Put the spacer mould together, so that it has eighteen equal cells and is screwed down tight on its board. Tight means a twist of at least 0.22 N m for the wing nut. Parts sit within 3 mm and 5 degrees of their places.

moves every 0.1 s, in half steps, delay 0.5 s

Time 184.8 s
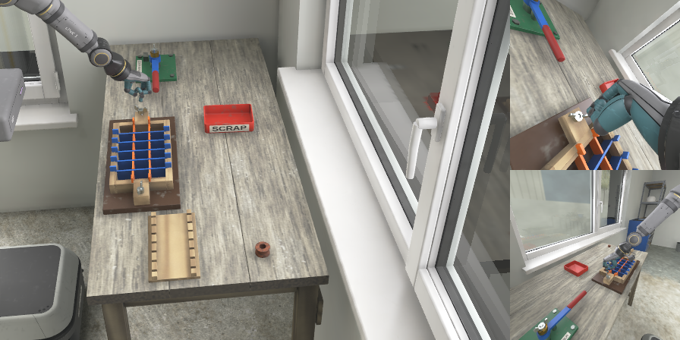C537 R421762691500600500586500551000t519539568i514541605m505537562e353657651

R514518469
R510508450
R487502443
R462500455
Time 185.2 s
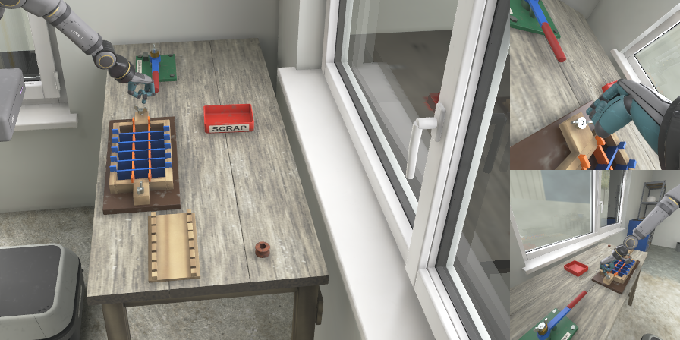C537 R424767694500600500586500551000t517537568i514540605m505537562e357661654

R442500480
R443500513
R456500544i501496499
R486500559
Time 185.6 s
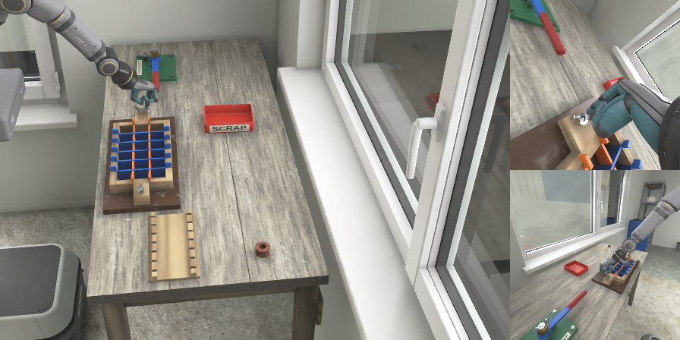C537 R425770690500600500586500551000t517537568i514541605m505537562e358663649

R519500561i501496499
R546500540i500498499
R562502508
R557500474
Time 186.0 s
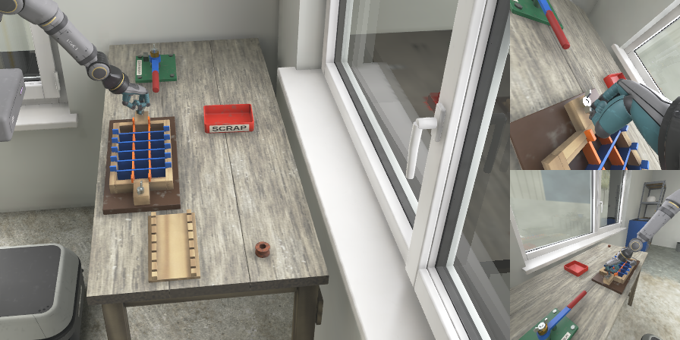C537 R418770687501600500586499551000t517537568i514543605m505537562e355659650

R533500446
R501500439i499504502
R470500444i499504502
R445500469
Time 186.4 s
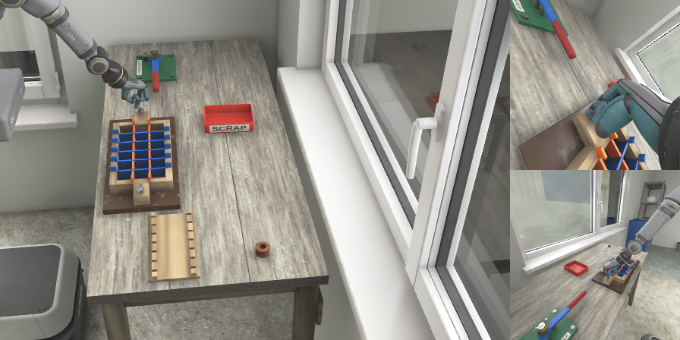C537 R420770695500600500586500551000t517537568i515535603m505537562e358661656

R438500504i500501500
R451500535i500499500
R478500557
R509500559i500498499
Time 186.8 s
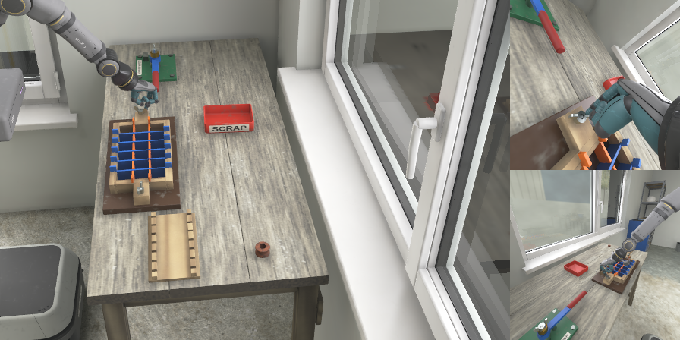C537 R425770688500600500586500551000t517537568i514540605m505537562e358663648

R540502549i500498499
R558502520i500499500
R560502484
R540500454
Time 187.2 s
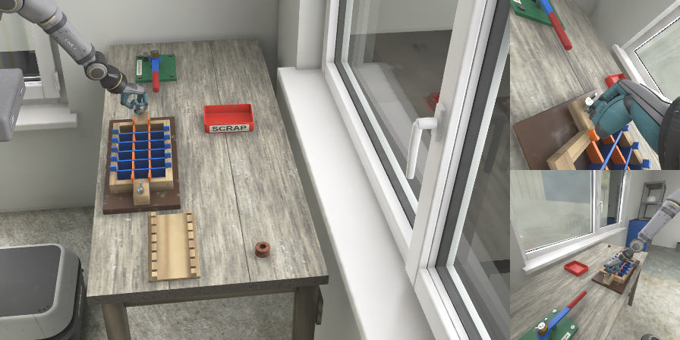C537 R417770688501600500586499551000t517537568i514543605m505537562e355659651

R509500437i499504501
R479500440i499505502
R449500460
R439500494i500502501
